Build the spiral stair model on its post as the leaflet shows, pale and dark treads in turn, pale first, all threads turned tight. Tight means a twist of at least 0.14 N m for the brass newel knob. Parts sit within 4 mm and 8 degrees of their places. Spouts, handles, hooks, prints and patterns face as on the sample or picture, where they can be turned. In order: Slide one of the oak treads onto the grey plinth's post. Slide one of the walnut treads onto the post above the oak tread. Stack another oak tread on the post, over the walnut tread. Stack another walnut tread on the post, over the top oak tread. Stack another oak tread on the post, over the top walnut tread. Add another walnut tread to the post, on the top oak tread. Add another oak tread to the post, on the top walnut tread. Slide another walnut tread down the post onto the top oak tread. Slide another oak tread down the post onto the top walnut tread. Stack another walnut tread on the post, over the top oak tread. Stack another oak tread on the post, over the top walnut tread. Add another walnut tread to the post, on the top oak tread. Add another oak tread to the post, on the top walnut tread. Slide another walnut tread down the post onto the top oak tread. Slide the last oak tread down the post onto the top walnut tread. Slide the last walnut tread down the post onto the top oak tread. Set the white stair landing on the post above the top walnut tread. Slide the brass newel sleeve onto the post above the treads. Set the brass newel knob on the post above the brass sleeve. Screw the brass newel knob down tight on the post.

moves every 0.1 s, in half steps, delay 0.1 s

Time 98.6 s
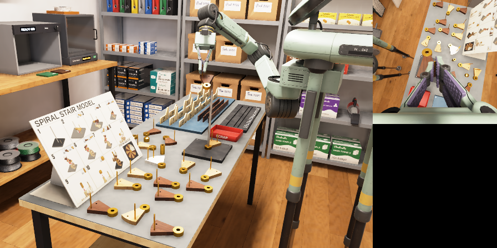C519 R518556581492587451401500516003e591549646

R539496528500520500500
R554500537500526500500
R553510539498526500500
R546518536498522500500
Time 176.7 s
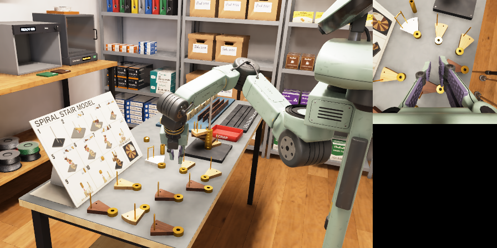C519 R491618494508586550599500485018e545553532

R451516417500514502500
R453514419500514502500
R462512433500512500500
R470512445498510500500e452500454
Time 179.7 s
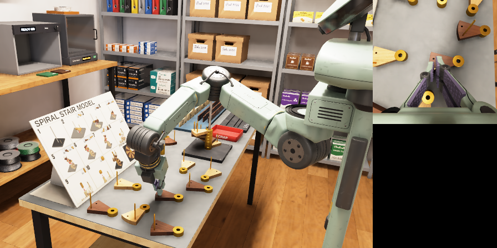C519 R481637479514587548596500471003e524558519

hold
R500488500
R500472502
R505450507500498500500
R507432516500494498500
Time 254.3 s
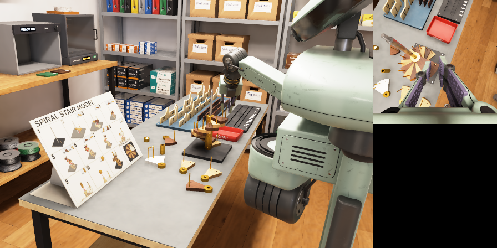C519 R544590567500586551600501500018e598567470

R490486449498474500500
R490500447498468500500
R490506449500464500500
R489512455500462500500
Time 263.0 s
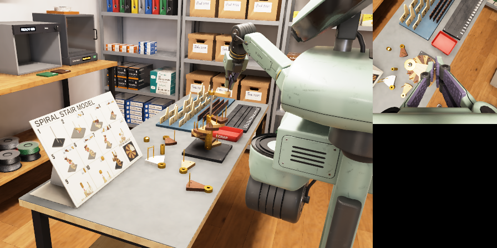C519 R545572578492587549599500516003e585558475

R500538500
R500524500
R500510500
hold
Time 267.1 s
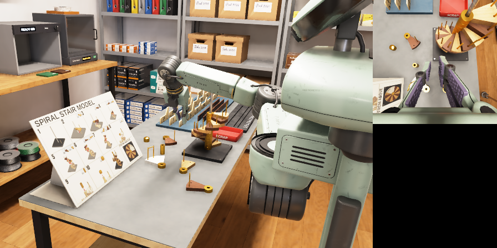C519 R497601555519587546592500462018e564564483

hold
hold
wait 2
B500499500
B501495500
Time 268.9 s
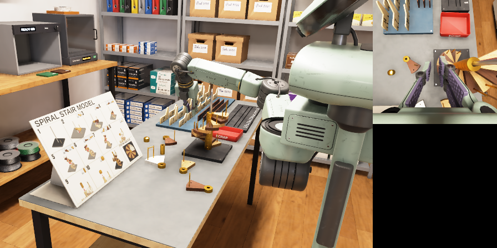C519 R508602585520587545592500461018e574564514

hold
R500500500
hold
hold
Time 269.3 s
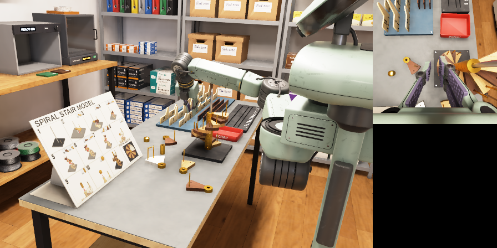C519 R508602585520587546592500461018e574564513

R489508502500504500500
R477516504500508500500
R456534507500514500500
R440546513500522500500
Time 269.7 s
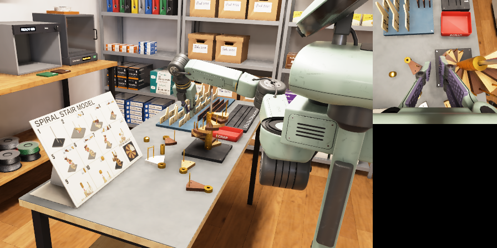C519 R504606586522587545589500455018e568566515

R429558518500526500500
R431562521500528500500
R440556517502526500500
R453546511502522500500
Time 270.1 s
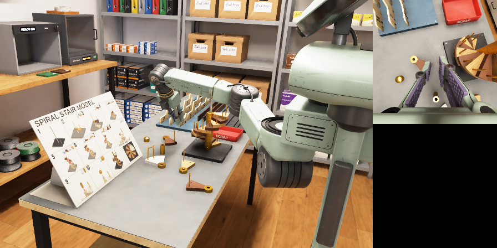C519 R489618590531587539579500438018e544573515

R473532505502514500500
R487520502500508500500
R496510501
hold
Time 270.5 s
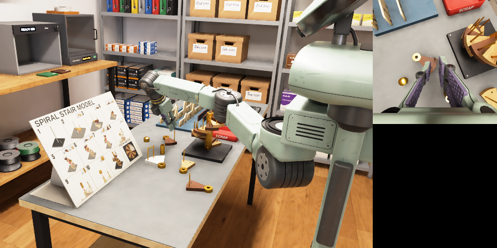C519 R485623591534587536574500432018e536576513

hold
hold
R505510505
R508522510502500500500
R515538517
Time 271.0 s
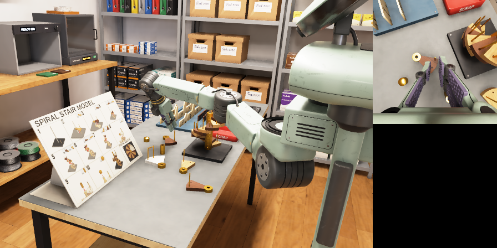C519 R486625591534587537574500433018e537577513

R518546520
R516544520
R513536515
R508524510
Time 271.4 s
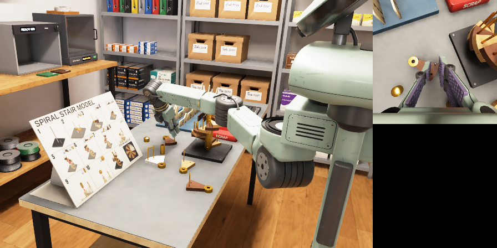C519 R489634595534587537574500432018e538582514

R507514505
hold
R500502502
hold
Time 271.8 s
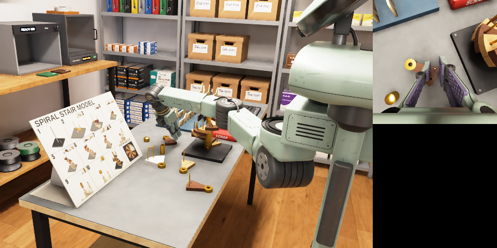C519 R491637596534587537574500432018e538583514

R500500500500500500482
hold
hold
hold
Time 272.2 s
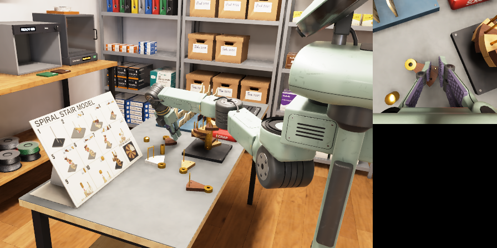C519 R491637596534587537574500432011e538583514

hold
hold
hold
hold
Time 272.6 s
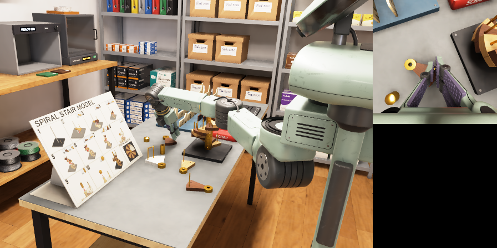C519 R491637596534587537574500432003e538583514

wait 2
R500486500
R500474500
R498466500500490500500
R498462498500480500500
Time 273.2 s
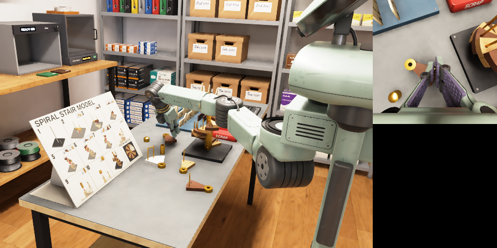C519 R490633596533587537574500433003e538581514

R497448495500472500500
R495434493500466500500
R496418489500462500500
R500412488500464500500
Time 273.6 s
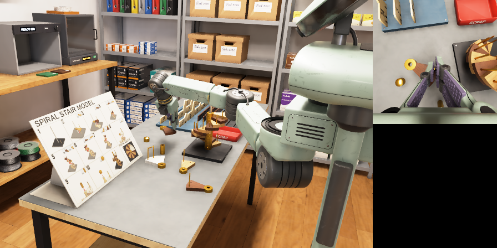C519 R489618595522586545589500455003e550572515

R503404486500464500500
R509396485500462500500
R517396487500464502500
R525396489500464502500
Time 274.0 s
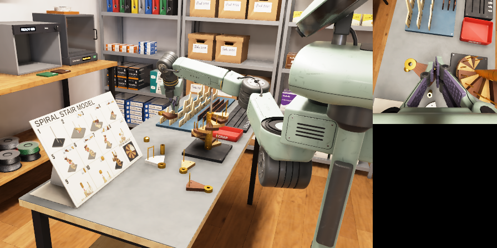C519 R491596592509586550598500482003e561562514

R533400490500464500500
R541400490500462500500
R549410491498464500500
R557414491500464500500e556480485
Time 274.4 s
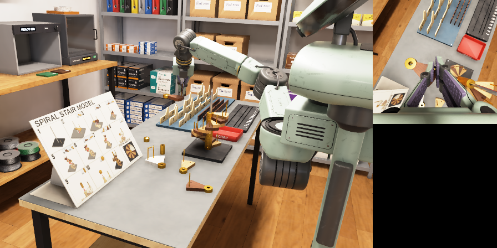C519 R500575589495587550600500510003e572554510

R567422491500464500500
R575430491500464500500
R586442489500464500500
R593456486500466500500
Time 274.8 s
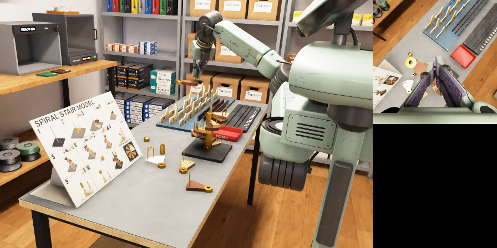C519 R516560587481586547593500537003e587551506

R596474480498470500500
R596490476498472500500
R578506475500480500500
R562516476500488500500
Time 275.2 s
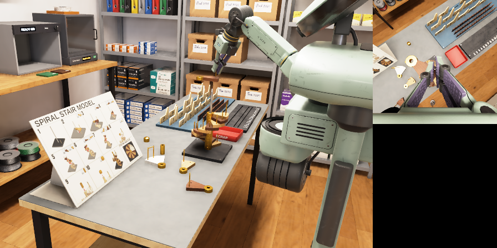C519 R536556582472586542584500555003e603555500

R540516482
R523512488
R509506494498500500500
hold
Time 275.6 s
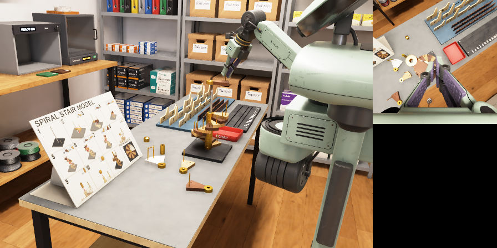C519 R542559579472586542583500556003e609557498

hold
hold
R501504506500496500500
R503508515500490500500
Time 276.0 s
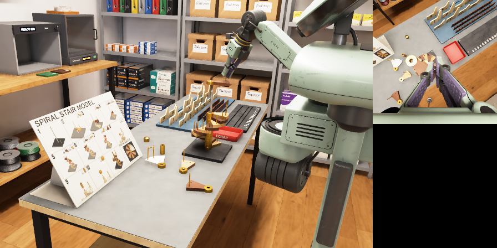C519 R542559579471587541582500557003e608557498

R506514524500484500500
R507518528500480500500
R506522524502484500500
R505524515502490500500
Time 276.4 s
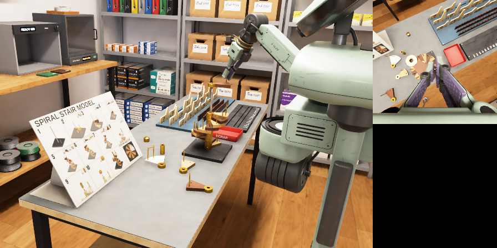C519 R543563585466587537574500567003e607561500

R503522507
R502520500
R500516498
R500512500
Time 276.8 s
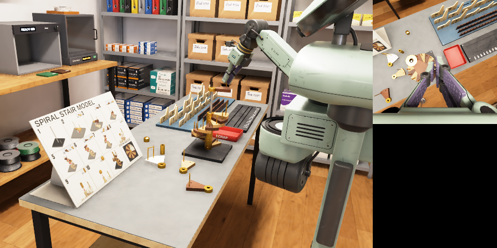C519 R544568585466586537573500568003e608564500

R500508500
hold
hold
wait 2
R500508500
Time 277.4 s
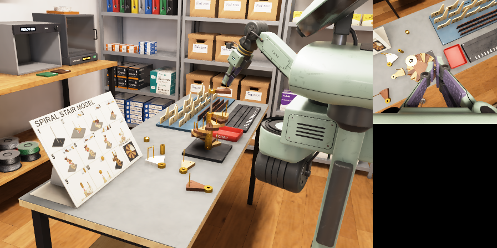C519 R544569585466586537573500568003e609564500

R500518500
R500528500
R500532500498502500500
R500526500
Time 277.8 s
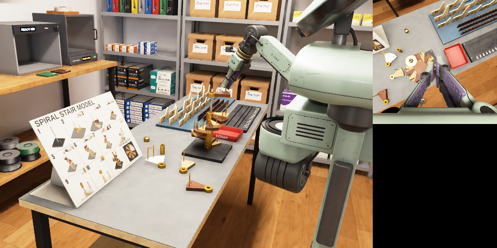C519 R544574585466587537573500568003e610567500

R500516500
hold
hold
R500500500
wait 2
R500502498500502500500
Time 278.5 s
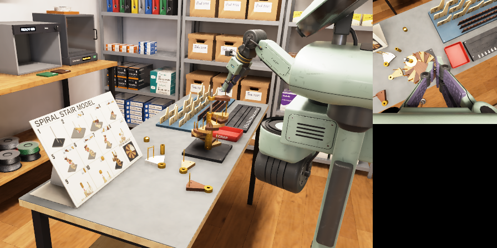C519 R544576585466587537573500568003e611569500

R500506498
R500510498
R500514498
R500520500
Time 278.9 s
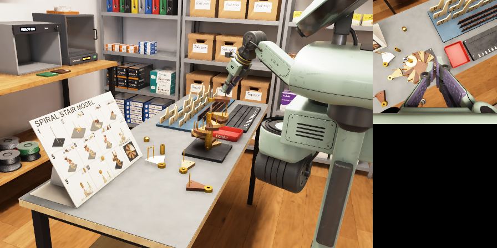C519 R544579585467587537574500567003e612570500

R500528500
R500536500
R500538500
R500536500500498500500
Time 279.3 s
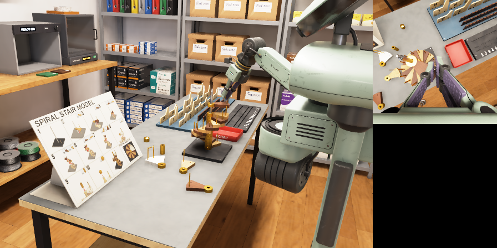C519 R544586585467587537574500567003e614574499

R498530500e504526501
R500520502
R498512502500498500510
R498506500500498500506
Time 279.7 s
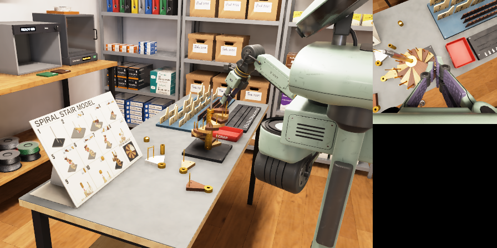C519 R543591585467587537573499568004e614578499

hold
hold
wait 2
R505488495
R510474490500500500506
